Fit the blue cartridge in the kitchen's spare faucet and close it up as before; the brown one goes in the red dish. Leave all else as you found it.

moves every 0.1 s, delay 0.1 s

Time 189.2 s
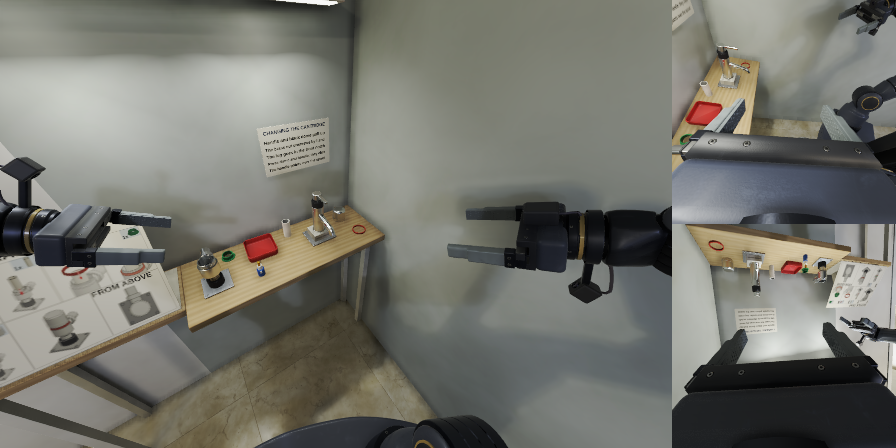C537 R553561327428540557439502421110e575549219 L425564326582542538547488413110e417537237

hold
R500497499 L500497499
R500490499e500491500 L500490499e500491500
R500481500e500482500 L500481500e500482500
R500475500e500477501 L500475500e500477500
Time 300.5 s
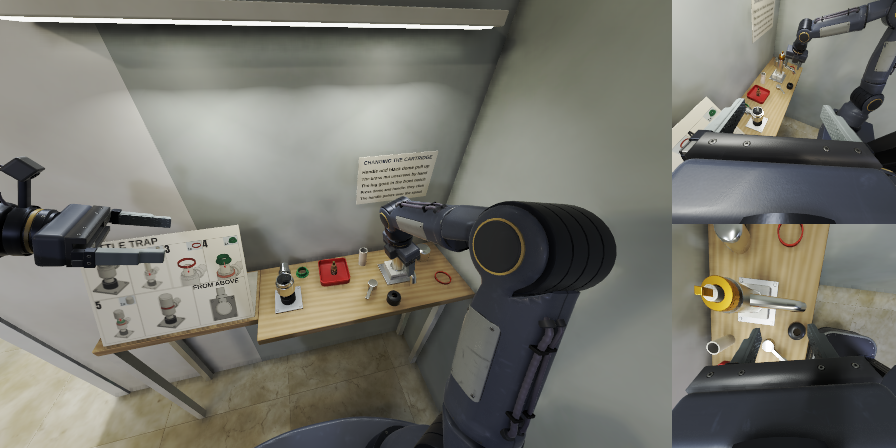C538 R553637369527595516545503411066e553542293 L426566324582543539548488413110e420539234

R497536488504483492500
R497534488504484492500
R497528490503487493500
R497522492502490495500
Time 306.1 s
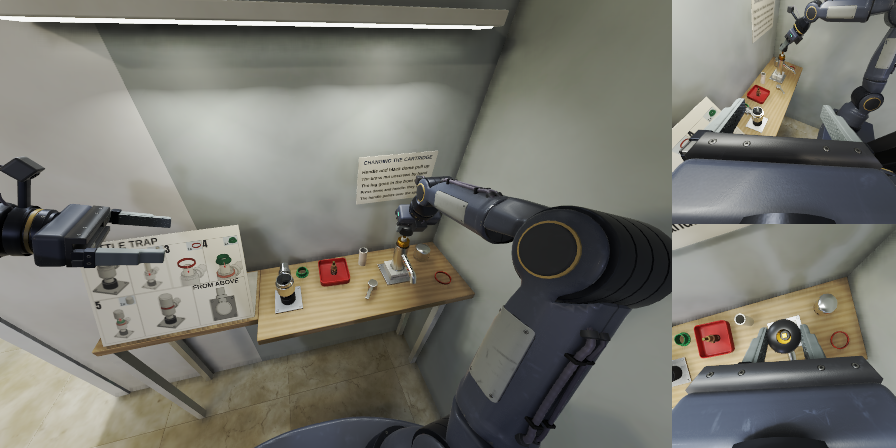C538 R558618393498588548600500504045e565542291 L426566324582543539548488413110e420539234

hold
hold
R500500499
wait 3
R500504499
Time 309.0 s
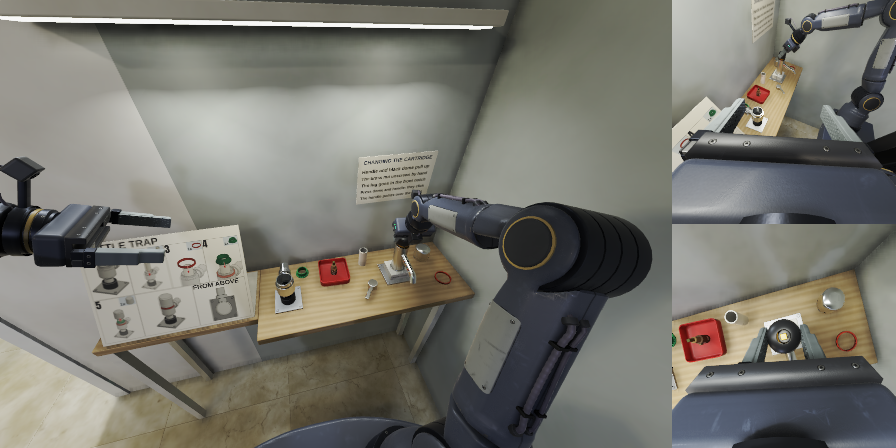C538 R558630393499588548600499504045e564544295 L426566324582543539548488413110e420539234

R501512499
R500512499
R500516498
R500517498
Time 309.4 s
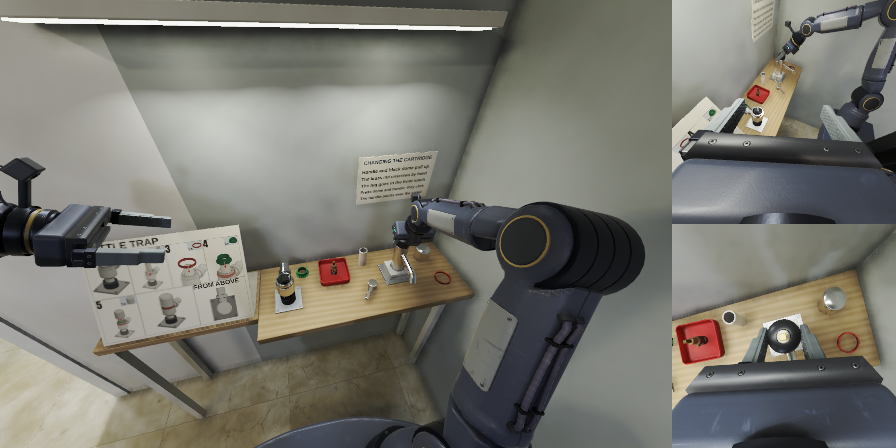C538 R558632394499587549600499504045e564544296 L426566324582542539548488413110e420539235

hold
hold
R500511499
R500506499
R500501499
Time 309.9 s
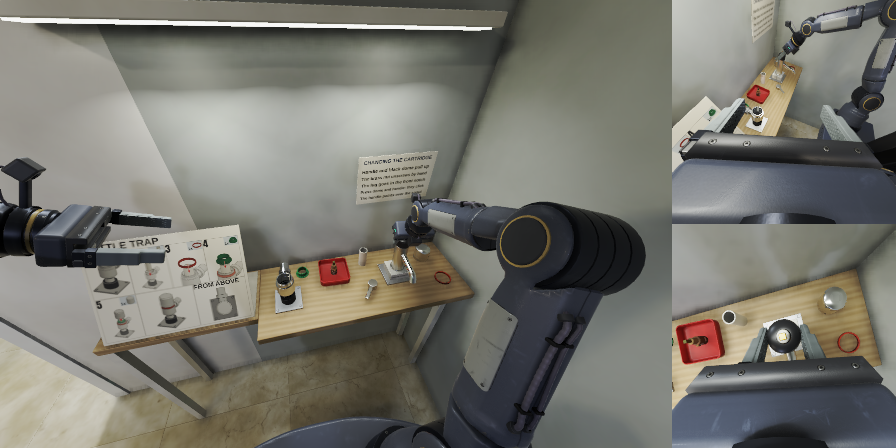C538 R559632395499587549600499504045e565545297 L427566325582542539548488413110e421540236

R500497499
hold
hold
hold
hold
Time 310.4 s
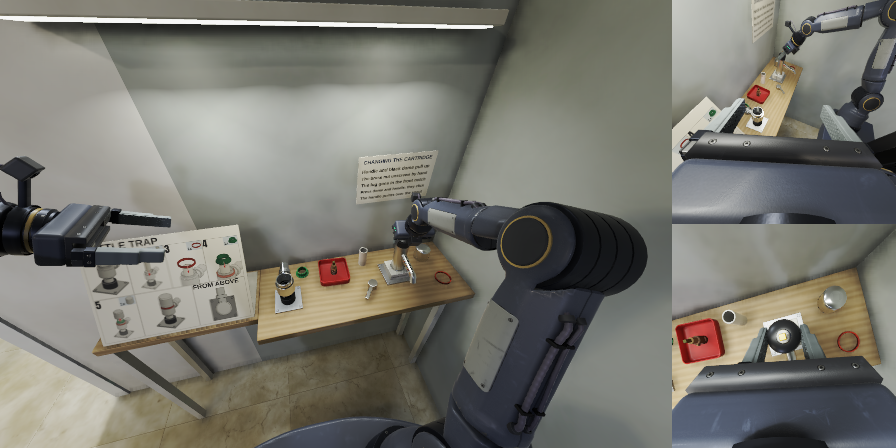C538 R558631393499588548600499504045e564544295 L426566324582543539548488413110e420539234

R500499499500500500500
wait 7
R500499499500500500511
hold
hold
hold
hold
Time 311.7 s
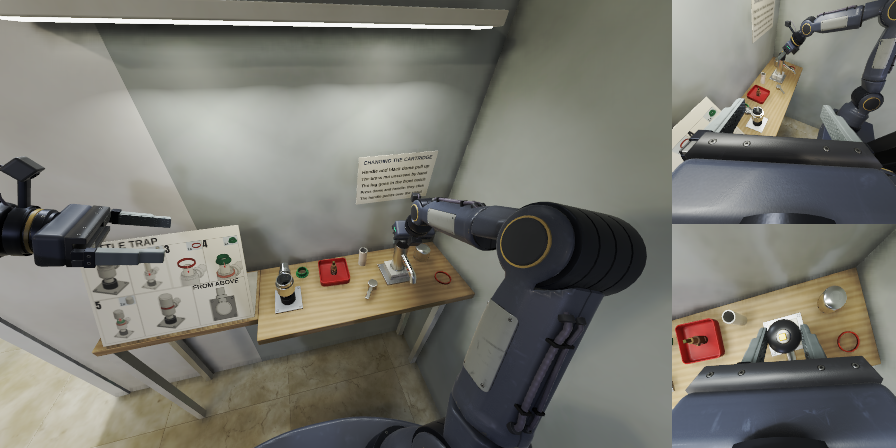C538 R558631393499588548600499504053e564544295 L426566324582543539548488413110e420539234

R501492499
R500481499
R499467498
R497456497
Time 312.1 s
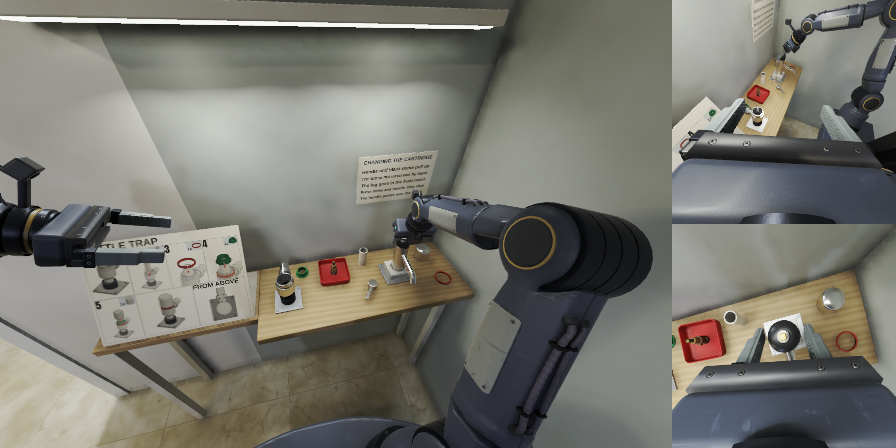C538 R558629393499588548600499504056e564544294 L426566324582543539548488413110e420539234

R488464491500505500500
R473484482500511500500
R467509478500516500500
R472529480500517500500
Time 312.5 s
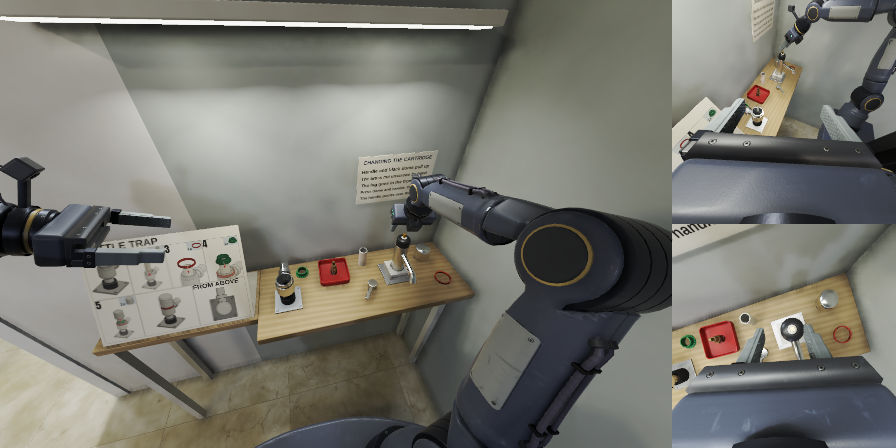C538 R552615390502588548600499496056e563541287 L426566324582543539548488413110e419539234

R478543483500518500500
R482547486500518500500
R484549487500517501500
R486549488500516501500
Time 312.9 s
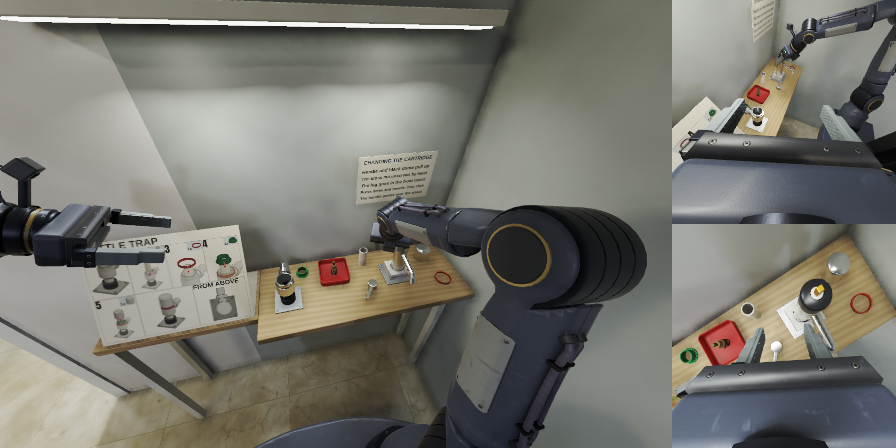C538 R542631383515588546596499472056e552540290 L426566324582543539548488413110e420539234

R487550488500516501500
R488548490500516500500
R490539491500513500500
R493530493500510500500
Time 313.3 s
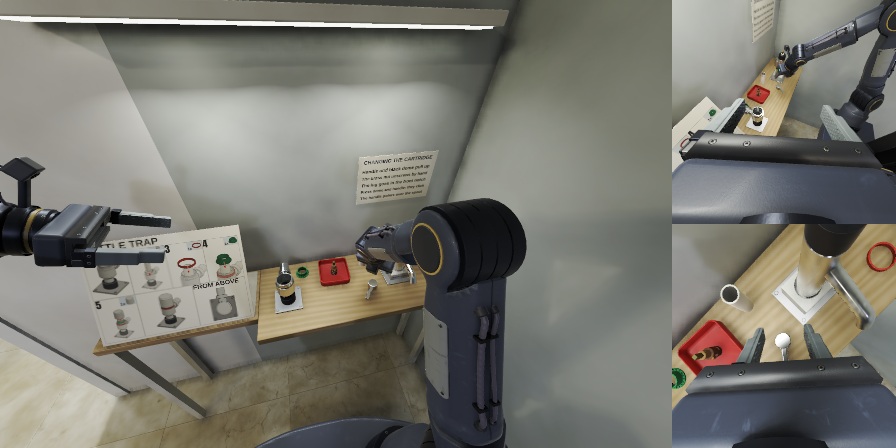C538 R537649379523588542588500453056e535545299 L426566324582543539548488413110e420539234

R497517495500506501500
R499507498
hold
hold
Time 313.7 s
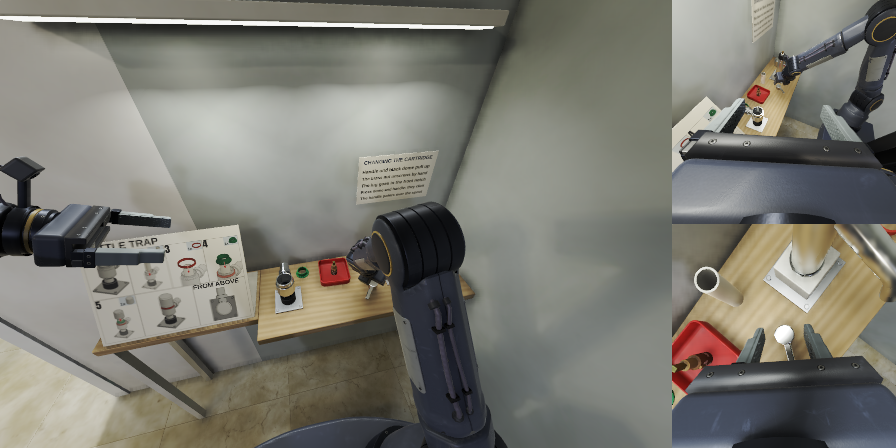C538 R535660376528588539582500442056e526549303 L426566324582542539548488413110e420539234

hold
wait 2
R501507499
R501514499500501500500
R501518499
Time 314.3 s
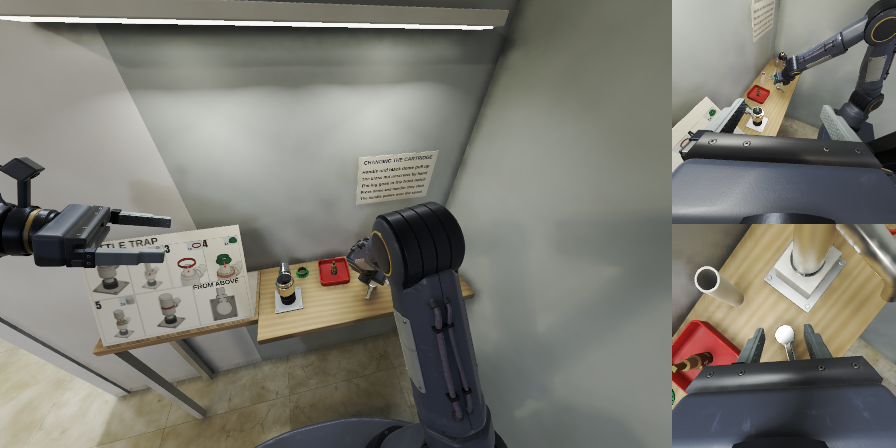C538 R534661377527588539582500442056e526550303 L426566324582542539548488413110e420539234

R501516500501501500500
R501513499
R501509499
hold
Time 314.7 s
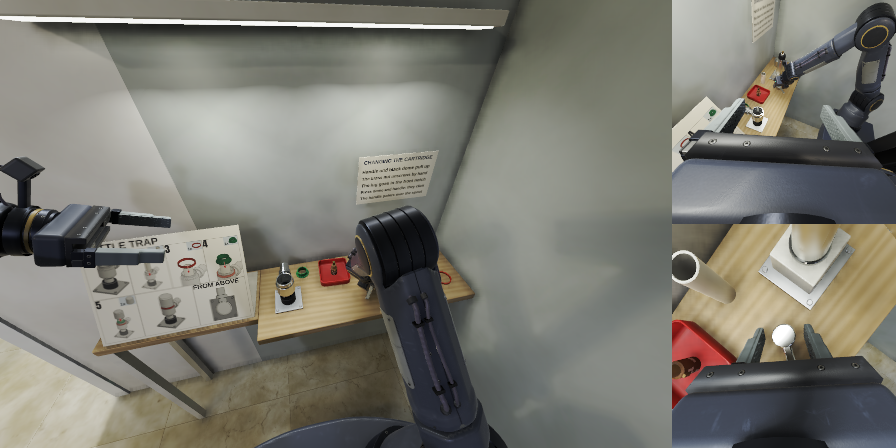C538 R535668377528588539581500441056e521554306 L426566324582542539548488413110e420539234

R501501499
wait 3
R501499500500500500460
R501499500500500500460
R501499499500500500460
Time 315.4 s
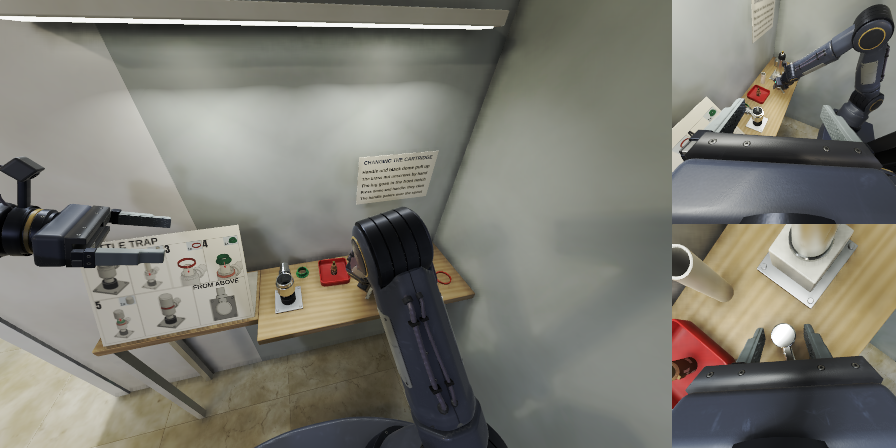C538 R535669376528588539581500441056e520554307 L426566324582542539548488413110e420539234

hold
R500500499500500500460
R500500500500500500461
hold
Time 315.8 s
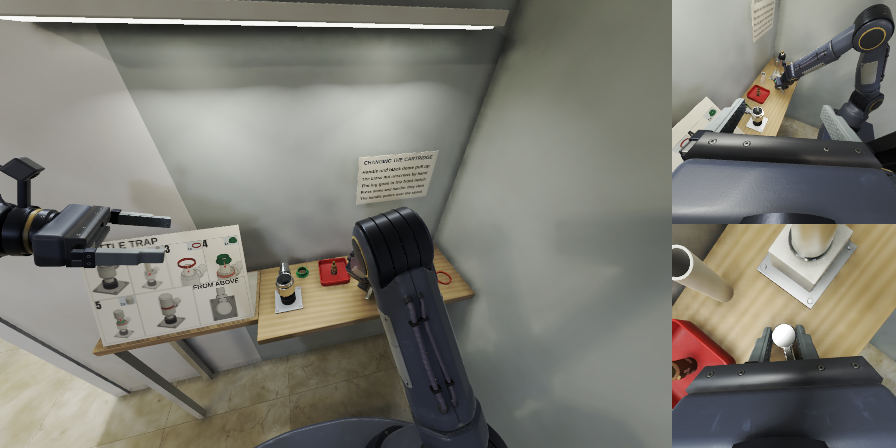C538 R535669376529588539581500441033e520554307 L426566324582542539548488413110e420539234

hold
R501494499
R501483499
R503468501500497501500
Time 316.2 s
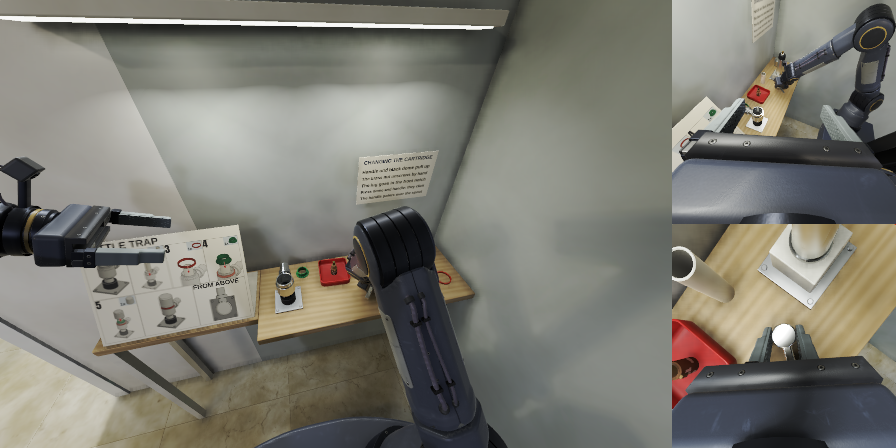C538 R535668377529588539581499441033e520554307 L426566324582542539548488413110e420539234

R506455504500493501500
R510449506500489500500
R513446508500485499500
R515447510500483500500
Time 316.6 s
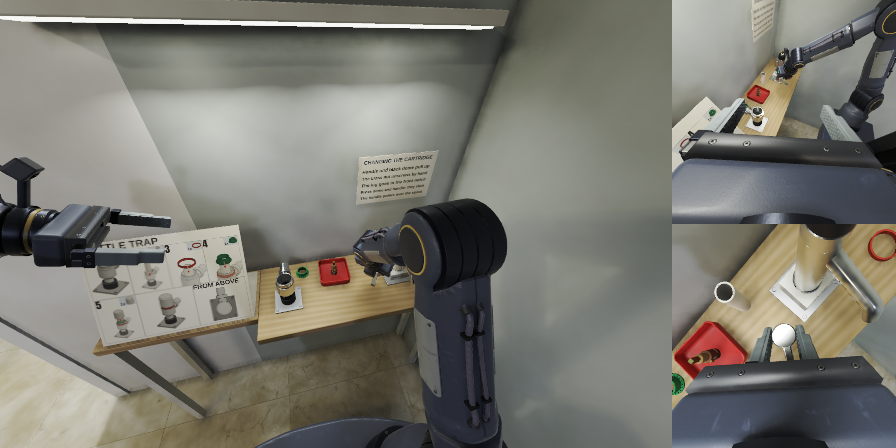C538 R537649378523588542587500451033e534545299 L426566324582542539548488413110e420539234

R516446511500482500500
R518450512500482500500
R521452514500481500500
R526461517501481500500
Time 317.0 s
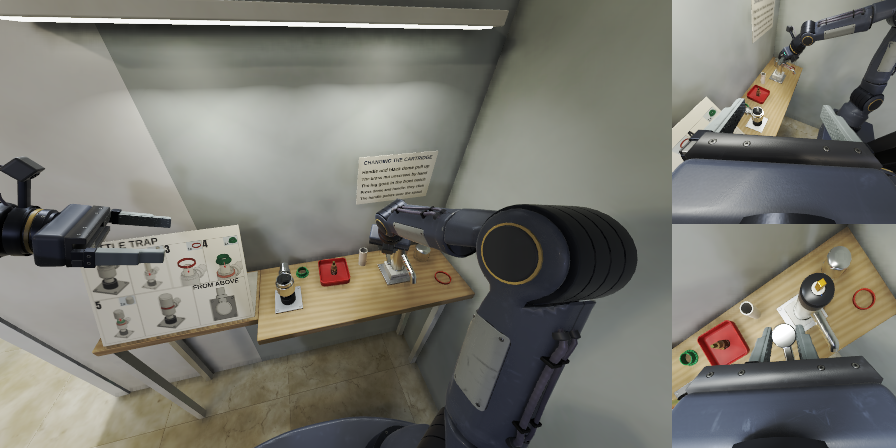C538 R544628384512588546597500475033e553540290 L426566324582542539548488413110e420539234

R529472519501482500500
R529483518500484500500
R524493514500488500500
R515499509501493499500
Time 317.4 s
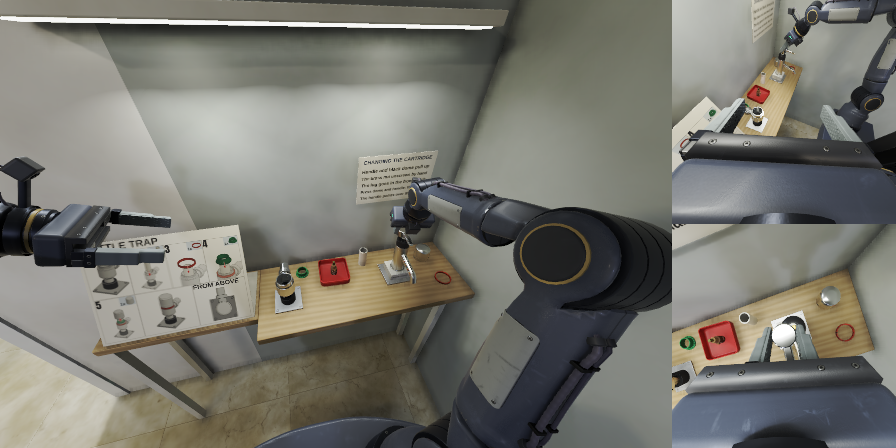C538 R555617391500588548600501499033e564541289 L426566324582542539548488413110e420539234

R507500504501497499500
hold
hold
hold
hold
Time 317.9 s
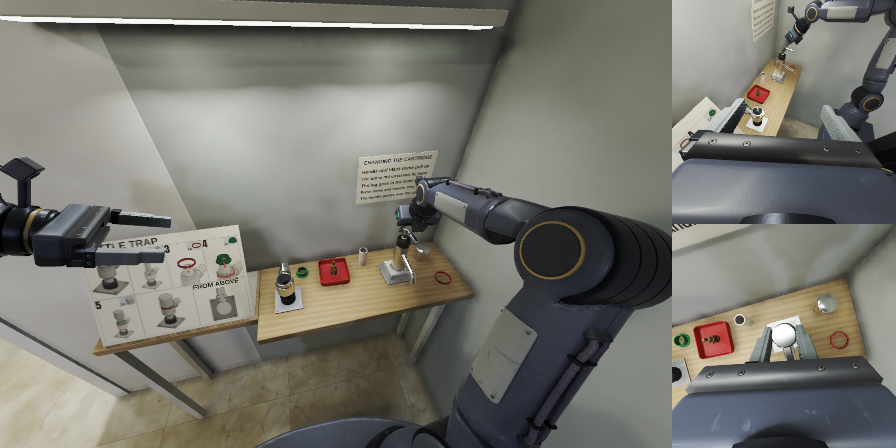C538 R558618393499588548600500503033e565542290 L426566324582543539548488413110e420539234

R500504498500499500500
R500508498
R500510499500499500500
R500508499
hold
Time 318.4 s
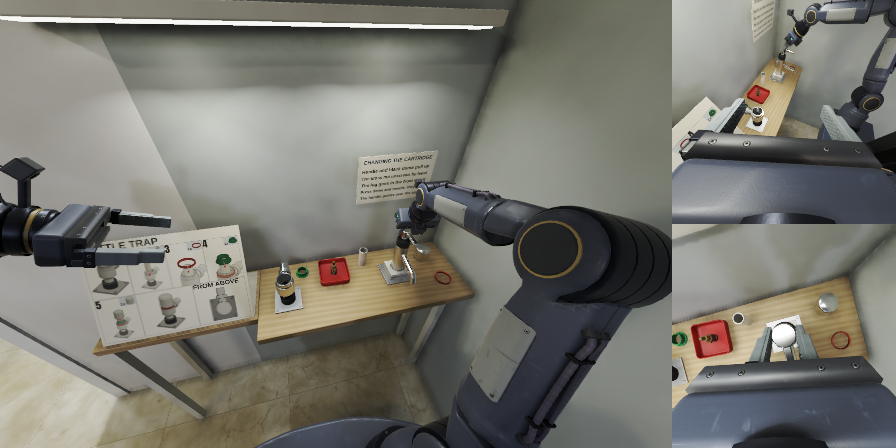C538 R558620393498588548600500504033e565543291 L426566324582543539548488413110e420539234

hold
R500499499
hold
R500500499
R500503499
R500507499
